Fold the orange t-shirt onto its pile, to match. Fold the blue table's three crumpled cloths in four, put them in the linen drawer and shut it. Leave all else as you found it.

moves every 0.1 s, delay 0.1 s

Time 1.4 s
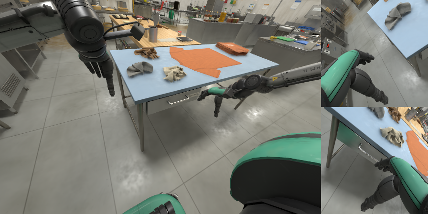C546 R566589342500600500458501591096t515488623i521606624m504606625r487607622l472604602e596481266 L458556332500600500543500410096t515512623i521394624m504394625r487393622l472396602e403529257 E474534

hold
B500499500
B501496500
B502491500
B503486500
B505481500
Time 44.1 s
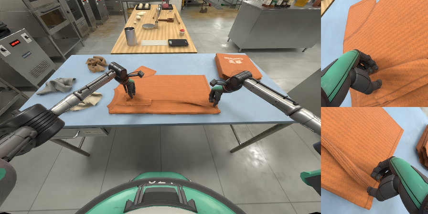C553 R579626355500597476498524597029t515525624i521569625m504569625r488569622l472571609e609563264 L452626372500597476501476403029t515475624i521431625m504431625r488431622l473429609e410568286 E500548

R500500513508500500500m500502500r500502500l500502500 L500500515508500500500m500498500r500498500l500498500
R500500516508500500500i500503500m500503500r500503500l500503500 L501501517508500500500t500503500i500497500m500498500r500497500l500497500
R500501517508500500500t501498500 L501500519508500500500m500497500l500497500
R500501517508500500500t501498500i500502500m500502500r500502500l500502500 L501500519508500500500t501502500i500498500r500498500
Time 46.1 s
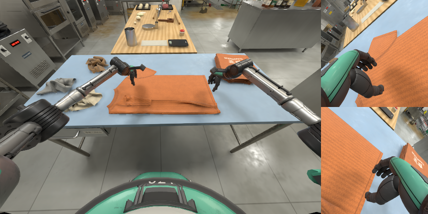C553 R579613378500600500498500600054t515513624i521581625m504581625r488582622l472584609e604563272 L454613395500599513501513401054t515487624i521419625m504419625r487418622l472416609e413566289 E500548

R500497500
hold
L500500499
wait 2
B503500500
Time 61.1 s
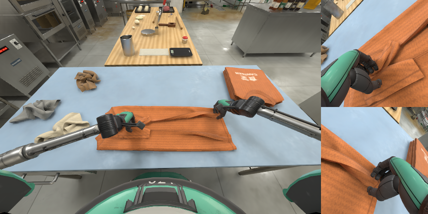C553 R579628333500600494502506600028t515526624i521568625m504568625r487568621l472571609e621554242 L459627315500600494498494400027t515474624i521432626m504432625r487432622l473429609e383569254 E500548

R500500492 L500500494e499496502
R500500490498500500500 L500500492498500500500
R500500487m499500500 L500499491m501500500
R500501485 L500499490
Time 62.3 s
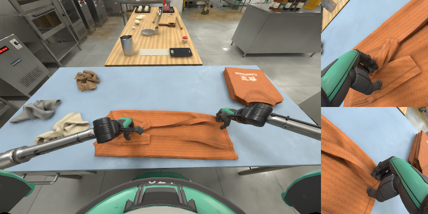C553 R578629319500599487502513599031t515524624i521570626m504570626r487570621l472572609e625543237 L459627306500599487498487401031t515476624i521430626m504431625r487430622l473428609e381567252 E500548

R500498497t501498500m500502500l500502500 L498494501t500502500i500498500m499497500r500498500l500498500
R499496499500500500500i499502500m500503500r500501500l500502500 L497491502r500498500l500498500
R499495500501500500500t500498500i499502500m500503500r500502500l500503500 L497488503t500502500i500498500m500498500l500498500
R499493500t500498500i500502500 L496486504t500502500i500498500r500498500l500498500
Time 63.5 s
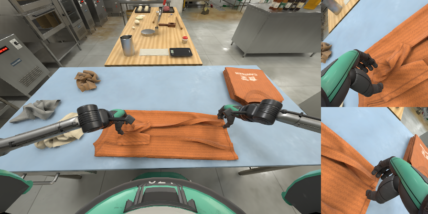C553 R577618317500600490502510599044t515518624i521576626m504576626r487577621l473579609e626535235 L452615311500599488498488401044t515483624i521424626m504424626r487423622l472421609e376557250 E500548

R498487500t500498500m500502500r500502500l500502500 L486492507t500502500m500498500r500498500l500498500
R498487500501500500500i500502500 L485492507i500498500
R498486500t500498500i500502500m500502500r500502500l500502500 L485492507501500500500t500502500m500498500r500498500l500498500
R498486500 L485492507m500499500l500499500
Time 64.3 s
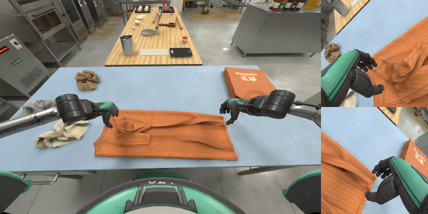C553 R575609317500600491502509600050t515515624i521579626m504579626r487580621l472582609e626530234 L441609316500600491498491400050t515486624i521421626m504421626r487420622l472418609e372547245 E500548

hold
R500500499501500500500 B498498501
B491494504
R500499499 B480487508
B470481511
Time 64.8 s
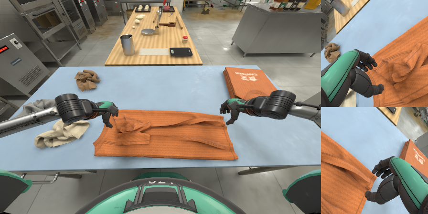C553 R576609316500600491502509600050t515515624i521579626m504579626r487580621l472582609e627529232 L442609315500600491498491400050t515486624i521421626m504421626r487420622l472418609e373547242 E500548

B464476513
B461474515
B460474515
B464476514
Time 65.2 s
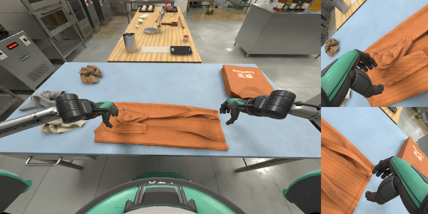C552 R575609317500600492502508600050t515515624i521579626m504579626r487580621l472582609e627529233 L441609316500600491498491400050t515486624i521421626m504421626r487420622l472418609e372547243 E500548

B470480512
B479486509
L499501502500500500500 B488493505
L498501503
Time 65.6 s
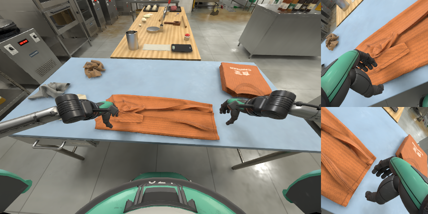C552 R575609318499600492502508600050t515515624i521579626m504579626r487580621l472582609e625529235 L441608316500600492498492400050t515486624i521421626m504421626r487420622l472418609e371547246 E500548

hold
hold
hold
hold
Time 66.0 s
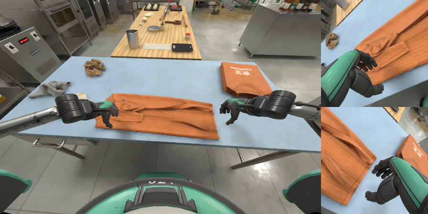C553 R575609317500600492502508600050t515515624i521579626m504579626r487580621l472582609e626529233 L441609316500600491498491400050t515486624i521421626m504421626r487420622l472418609e372547245 E500548

hold
hold
hold
Rt500497500i500503500m500503500r500503500l500503500 L501500500t500503500i500497500m500497500r500498500l500497500
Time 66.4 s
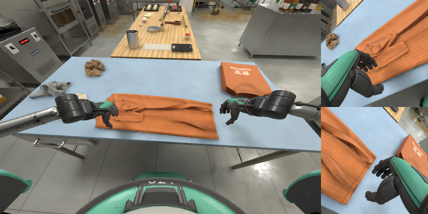C553 R575609317500600492502508600050t515515624i521579626m504579626r487580621l472582609e626529234 L441609316500600491498491400050t515486624i521421626m504421626r487420622l472418609e372547245 E500548

R500500501500499500500t500495500i500505500m500505500r500505500l500505500 L503499500500501500500t500505500i500494500m500495500r500495500l500495500
R500500502500498500500 L505499499500502500500
R500499504500497500500 L507499499500503500500
R500499505501496500500 L510500499501504500500
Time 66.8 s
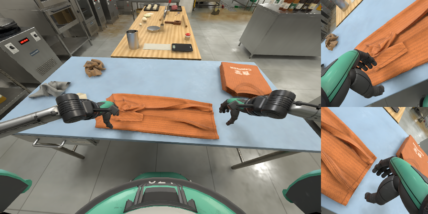C553 R575609318500600492500508600059t514510624i521584626m504584626r487584621l472587609e626530234 L443609316500600491496491400059t515490624i522416626m504416626r487416622l472413609e372548246 E500548

R501500506501496500500 L512500500501505500500
R500500507500495501500 L514499499500506499500
R500500508500494501500 L516499499500506499500
R501500509501493500500 L519499499501507500500
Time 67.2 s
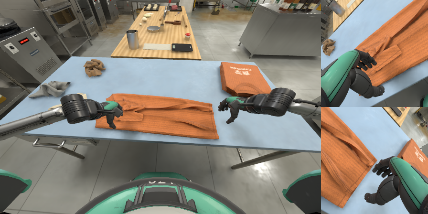C553 R575609321500600492493508599059t514510624i521584626m504584626r487584621l472587609e626532235 L448608316500600492488492401060t515490624i522416626m504416626r487415622l472413609e374552249 E500548

R500499510501492500500 L521499499501508500500
R500499510501492501500 L522499499501509499500
R500500511501491501500 L523499499501509499500
R500501511501490500500 L525499498501510499500
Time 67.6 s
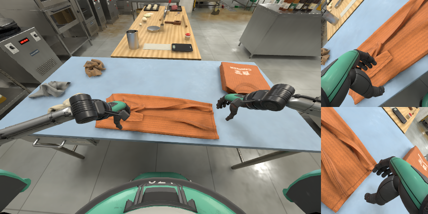C553 R576609325500600493482507598059t514510624i521584626m504584626r487584621l472587609e625535236 L457608315499600493476493403060t515490624i522416626m504416626r487415622l472413609e377558253 E500548

R500500511501490500500 L526499498501511500500
R499500512501490500500 L528499498501511500500
R499500512501489501500 L529499498501512499500
R499500512501488501500 L530499498501512499500
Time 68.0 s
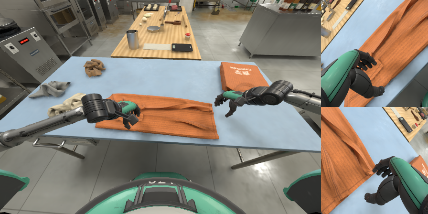C553 R575609329501600495469506595059t514510624i521584626m504584626r487584621l472587609e625540238 L467608314499600495463494407060t515490624i522416626m504416626r487415622l472413609e381563257 E500548

R499500512502488501500 L531499498501512499500
R499501512502488500500 L532499498501513499500
R500501511501488500500 L532499498501514499500e518509519
R499501510501487500500 L533499498501514499500e519508519
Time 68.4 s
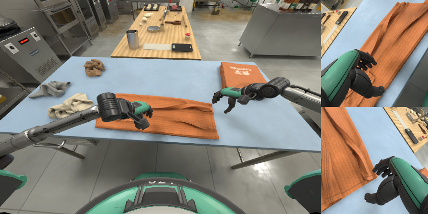C553 R575609335501600497451503587059t514510624i521584626m504584626r487584621l472587609e623547242 L482608313499600496444496417060t515490624i522416626m504416626r487415622l472413609e390570266 E500548

R499501510501487501500 L534499497501513499500
R499501510501487501500 L535499496501513499500
R498501509502487501500 L535500497501514499500
R498501508502486500500 L535500497501514499500
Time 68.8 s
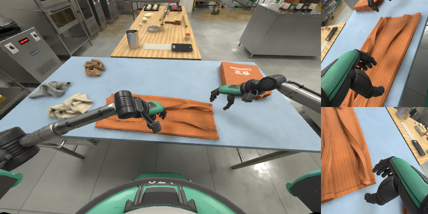C553 R575610339500600498437502577059t514510624i521584626m504584626r487584621l472587609e621551245 L495608312499600497431497428060t515490624i522416626m504416626r487415622l472413609e398574272 E500548

R498501507501486500500 L535499497502514499500
R498501507501487500500 L535499497502514499500
R497501506500488500500 L535499497501515499500
R497502506500488500500 L536500496500514499500
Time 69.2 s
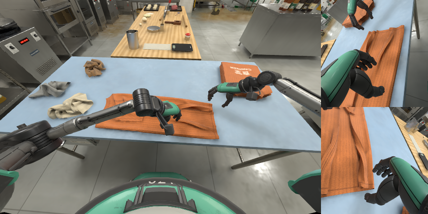C553 R574610342500600500423500563059t514510624i521584626m504584626r487584621l472587609e619557250 L510608311499600500417499444060t515490624i522416626m504416626r487415622l472413609e409576279 E500548

R497502506500488500500 L537501497500513499500
R497503506500489500500 L538502497501513499500
R496503505500489500500 L540503496501514499500
R496504504500489500500 L540504496500513499500e534497512
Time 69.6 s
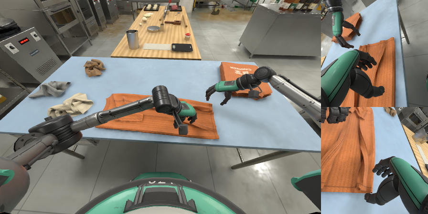C553 R573611345500600500413500549059t514510624i521584626m504584626r487584621l472587609e615561255 L526608310500600500407500463060t515490624i522416626m504416626r487415622l472413609e422577285 E500548

R496503504500489500500 L539505496500512499500e534495511
R496504504500489500500 L537506497500512500500
R496504504500489500500 L535507497500512500500
R497505503500490500500 L532507497501512499500
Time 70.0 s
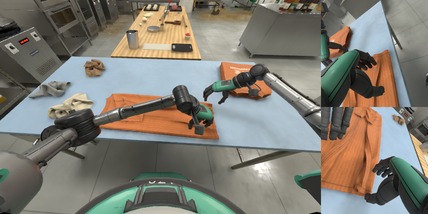C553 R571613347500600500405500532059t514510624i521584626m504584626r487584621l472587609e610564262 L545611308499600499401499483060t515490624i522416626m504416626r487415622l472413609e441575290 E500548

R497505502500491500500 L528508497501511499500
R497506502500491500500 L523508498500510499500
R497506502500491500500 L520508498500510499500e520493503
R498506501500492500500 L516509498500510499500e516491504
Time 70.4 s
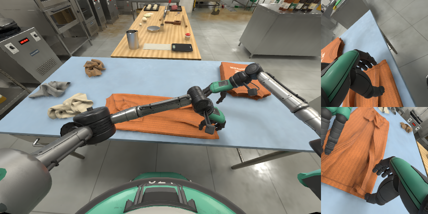C553 R570616348500600500402500519059t514510624i521584626m504584626r487584621l472587609e606565266 L556615307500600500400500499060t515490624i522416626m504416626r487415622l472413609e451573291 E500548

R499506500500493500500 L512509499500509500500e513491504
R498509500 L508510499500505500500e509492503
R499512500 L506512499e506492504
R499515500 L505515499e504492504
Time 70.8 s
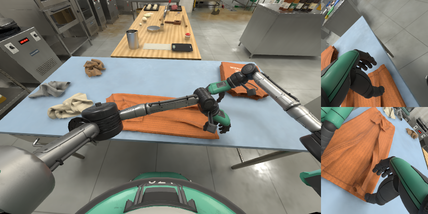C553 R569620348500600500401500510059t514510624i521584626m504584626r487584621l472587609e604567268 L561619306500600500401500510060t515490624i522416626m504416626r487415622l472413609e456569292 E500548

R499516500 L504517499e504494503
R499515500 L503516500e504499500
R500514499 L502514500e503503497
R500512499 L501512499
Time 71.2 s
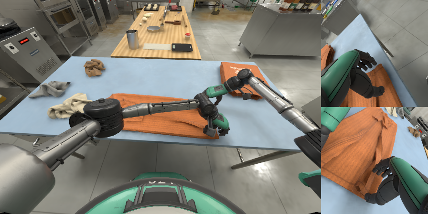C553 R569626348500600499401500511059t514510624i521584626m504584626r487584621l472587609e603569268 L563626306500600500400500510060t515490624i522416626m504416626r487415622l472413609e458568292 E500548

R500509500 L500510499
R499507500 L500507499
R499504500 L500504500500501500500
hold
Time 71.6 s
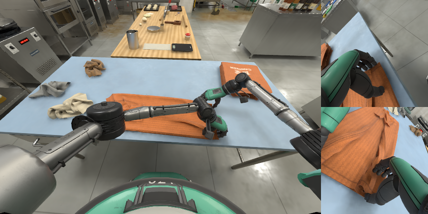C553 R569630349500600500401500511059t514510624i521584626m504584626r487584621l472587609e602570268 L563629306500600500400500510060t515490624i522416626m504416626r487415622l472413609e458570291 E500548

hold
Rt501499500
Li499500499
Rm500501499
R500502500500499499500 L499501500
L498502501t501500500
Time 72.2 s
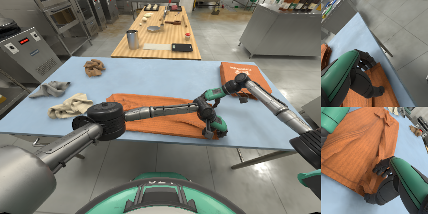C553 R569630349500600500401500510060t515509624i521584626m504584625r487584621l472587609e602570269 L563630306500600500401500511060t515491624i521416625m504416626r487415622l472413609e458570291 E500548

R500503500i500501500 L497502501
R499504500 L497503501m500500499
R499505500t500501500 L497503500t500501500
Rm499500501 L497504501i501501501
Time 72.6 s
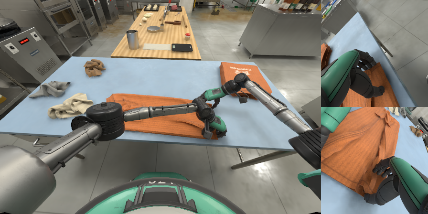C553 R568630349500600500400500510060t515509624i521583625m504584625r487584621l472587609e602570269 L562630306500600500401500511060t515490624i521415625m504416625r487415622l472413609e458570292 E500548

R500505499i500502500
hold
Rm500501500 Lm501500501
Lt500502500
Ri501503500 Li500501500
Rt500502500i501500500m500500501r500499500l500499500 Lt500500501m500501500r500501500l500501500
R500505500t500504500i500498500m500499500r500494500l500494500 Lt500498500r500505500l500505500
Rt500509500i500495500m500498500r500493500l500493500 Lt500492500i499503500m499502500
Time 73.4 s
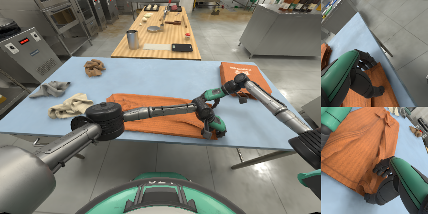C553 R568630349499600500400499510059t515510624i521583625m504583625r487584621l472586609e602570269 L562630306500600500401500511059t515490625i521416626m505416625r487416622l472414609e457570292 E500548

Rt500512499i500493500m500497499 L498504501t501486499i499506500m499503500
Rm500497500r500496500l500497500 Lt501484498i500508499m500504499r500502500l500502500
R501505500t500508499i500492500m500496500r500496500l500496500 Lt501485498i500509499m500506499r500504500l500504500
Rt500503500m500496500r500496500l500496500 Lt500492499m500506500r500506500l500506500
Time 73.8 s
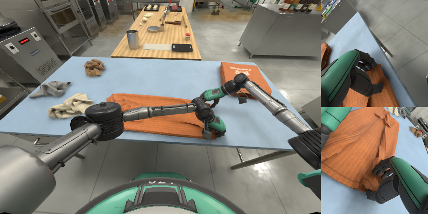C553 R568630349499600500400499510044t515521624i521580625m504580625r487577621l472579609e602570269 L562630306500600500401500511042t516477623i521422625m504420625r487420622l472419609e457570292 E500548

R501505499t500501500r500496500l500496500 L499503500t500497500r500507500l500506500
Ri500495500m500497500r500496500l500496500 Lt500500501m500503500r500506500l500505500
Lt500502500r500503500l500502500
R502505500r500498500 L499503500t500507502i500499501m500500501r500498500l500498500
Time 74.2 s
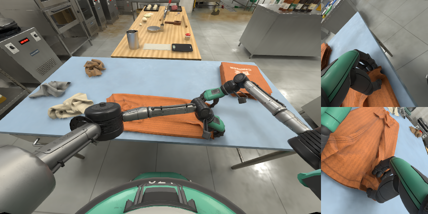C553 R567630349499600500400499510039t515523624i521576625m504576625r487572621l472574609e602570269 L561630306500600500401500511032t515473623i521427625m504425625r487428622l472426609e457570292 E500548

R501505500t500505500i500494500m500497500l500499500 Lt500508501i500500501m500501501
Rt501509499i500492500m500496500r500499500 L499503501t500508502
Rt501510498i500492499m500496500r500498500l500498500 Lt500505501r500502500l501501500
Rt501509498i500491499m500495500r500497500l500497500 Lt500501500i500501500r500504500l501504500
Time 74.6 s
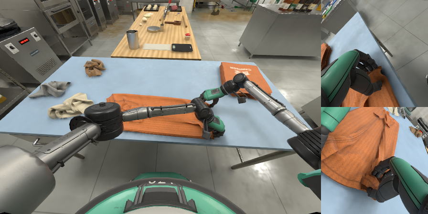C553 R567630349499600500400499510032t515527623i521573625m504573625r487570621l472572609e601570269 L561630306500600500401500511036t515477624i521426625m504426625r487426622l472424609e457570292 E500548

R501505499t500504499i500493499r500496500l501496500 L498504501t500494499i500504499m500502499r500505500l500506500
Rt499499501i500496500m500498500 Lt501489498i500506499m500503499
Rt499497501r500497500l500497500 Lt501489498
Rt499497501 Li500504499m500502500r500502500
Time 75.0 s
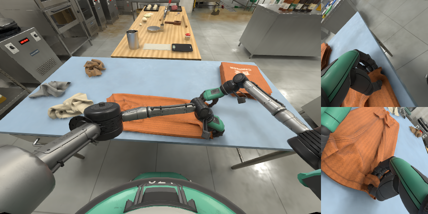C553 R567630349499600500400499510021t516532622i521568625m504569625r487566621l473568609e601570269 L561630306500600500401500511030t515473623i521430625m504428624r487431622l472429609e456570292 E500548

Rl500499500 Lt501491498i500505499m500503500r500503500l500502500
Rt500497502i500501501m500500501r500503500l500503500 L500502500i500505499m500503500
Rt500499501m500501501r500501500l500501500 Lt501491498i500505499m500504500r500502500l500502500
R501505500t500506499i500497500m500499500r500499500l500499500 L499502500i500505499r500502500l500502500
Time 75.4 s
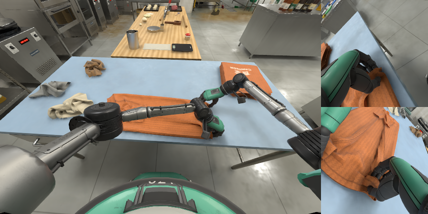C553 R567630349499600500401499510026t515527624i521568625m504569625r487566621l472568609e601570269 L560631306500600500401500511017t516465622i521435624m504431624r487434622l472431609e456570292 E500548

Rt501512497i500494499m500496499r500497500l500497500 Lt500494499i500504500m500503500r500502500l500503500
Rt501508498i500496499m500497499 Lt500497499i500503500r500502500
Rt500503500m500498500r500498500l500498500 L500502501t500498500r500503500l501502500
Rt500505499i500495499m500498500 Lt500496499i500504499m500503499l501502500
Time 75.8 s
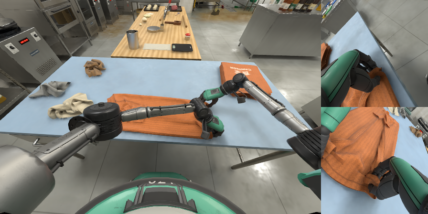C553 R567630349499600500400499510017t516534623i521566625m504566624r487563621l472565609e601570269 L560630306500600500401500511015t516464622i521436624m504433625r487436622l472435609e456571292 E500548

R501505499t500506498 Lm500503500
Rt501510497i500492499m500497499r500499500l500499500 Lt501493498i500505499m500503500
Rt501510496m500497499 L499502501t501491497i500506498m500504499r500501500l500501500
R501505499i500492498r500499500l500499500 Lt501490497i500506499r500502500
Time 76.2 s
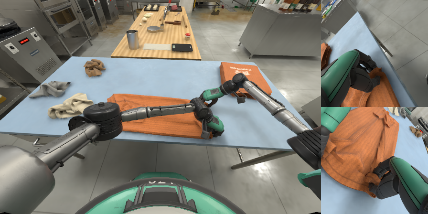C553 R566630349499600500400499510011t516538622i521565625m504564624r487562621l472564609e601570269 L560630306500600500401500511012t516463622i521437624m504435625r487438622l473436609e456571292 E500548

Rt501509497i500492498m500497500r500499500l500498500 L499502501i500506499l500501500
R501505500 L499502501
R500505500 Lt501491497i499507498m500504499r500502499l500501500
Ri500492498r500499500 L499502501l500501500
Rt500509497 Lt501490497l500501500
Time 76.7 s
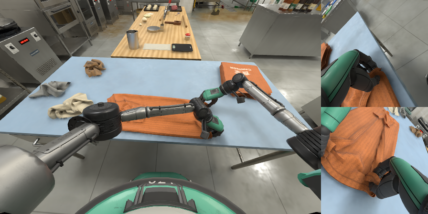C553 R566630349500600500400500510010t516539622i521564625m504562625r487561621l472562609e601570269 L560630306500600500401500511010t515462622i521438625m504436624r487439622l473437609e455571292 E500548

Rr500499500 L498503501l500501500
R500505499m500498499
Li500507498m500504499r500502500l500501500
hold
hold
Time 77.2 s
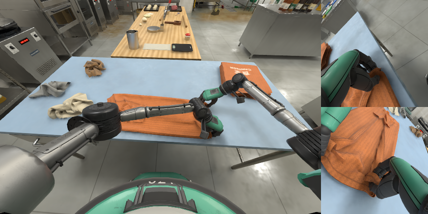C553 R566630349500600500401500510009t516538622i521563624m504562624r487560621l472562609e601570269 L559630307500600500401500511009t515461622i521438625m504437624r487441622l473439609e455571292 E500548

hold
hold
R500505500
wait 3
R500503500t501512496i500491498m500497499 L499501501t502487495i500509497m501504499
R500501500t501514495i499490498 L499499501t503485494i500510497m501505499
R500497501t501515494i499490497r500499500l501499500 L500495501l500501500
R500493501t501515494i499489497m501496499 L501491501t503485494i499510497
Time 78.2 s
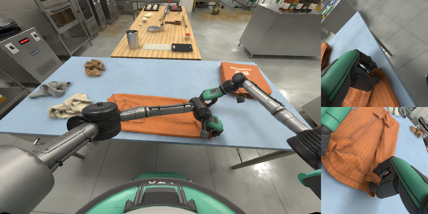C553 R566629349500600500400500510008t516540622i520563625m504562624r487560621l472562609e601570269 L559629306500600500401500511007t515461622i521439625m505438625r487440622l473439609e455570292 E500548

R501488502l500499500 L501486501t502484494m500505498r500502500
R501483503r500499500l500499500 L501483501i499510497l500501500
R501479503t501515494i500489496m500496498l500499500 L502480500
R500477503r500499500l500499500 L502478500i500511497r501502500
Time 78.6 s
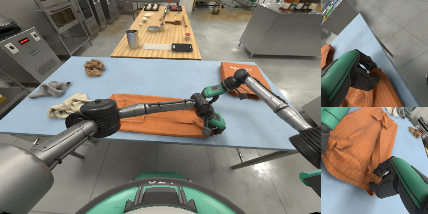C553 R566623350500600500400500510007t516540622i520562625m504561624r487559621l472560609e602568270 L560623307500600500401500511007t515460622i521439625m505438624r487441622l472441609e454568293 E500548

R501476503 L502476501l500501500e500487507
R501474503i500489497m500496499 L502474501t503483493m500505498e499481510
R501472503e504488504 L502472502i499511496m500506498r500502499e500477511
R501471504 L502471501e500480508
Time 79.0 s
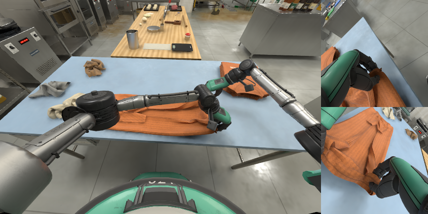C553 R566613351500600500400500510007t516540622i521562625m504561624r487558621l472560609e603566271 L560613307500600500401500511007t515461623i521440625m505438624r488442622l472441609e454563296 E500548

R501469504t501516494i500488496m500495498r500499500l500499500 L502470501e500480507
R500469503 L502469501e500475508
R501468503 L501468502l500501500e501475508
R501467503r500499500 L502467502r500502500e501479506
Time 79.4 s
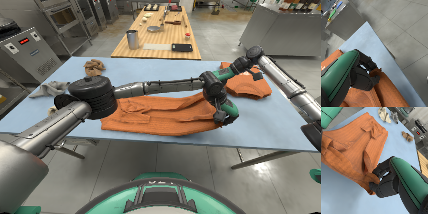C553 R567599353500600500401500510007t516540623i521562625m504561625r487558621l472559609e604560273 L561599308500600500401500511007t515461623i521440625m504439624r487442622l472442609e454551300 E500548

R501467504 L502468502e502476505
R501467504 L502467502e502472505
R501467503 L501468502e501469504
R501468502 L501469501e502473503
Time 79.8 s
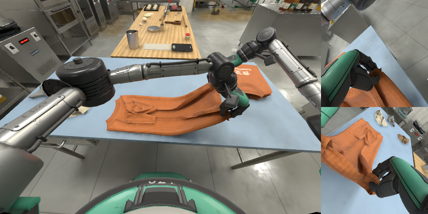C553 R567587354500600500401500510007t516540623i521562625m504561625r487557622l472559609e604556276 L562586309500600500401500511007t515461623i521440625m504439624r487443622l472442609e455543302 E500548

R501468503 L501469502e502475501
R501471502 L501470502e501475500
R501471502 L501471502i500511496e504477500
R501473501 L501474501e502482499
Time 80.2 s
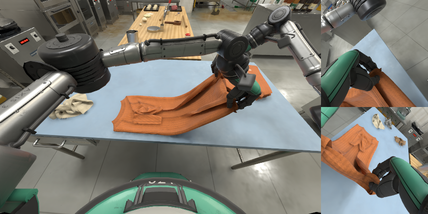C553 R568572356500600500401500510007t516540623i521562625m504561625r487557622l472559609e603550280 L563572309500600500401500511007t515461623i521440625m504439624r487443622l472442609e456529303 E500548

R501475501 L501475501e502482498
R501476501 L501476501e502481498
R501480501 L501480501e503484498
R501483501 L501483501
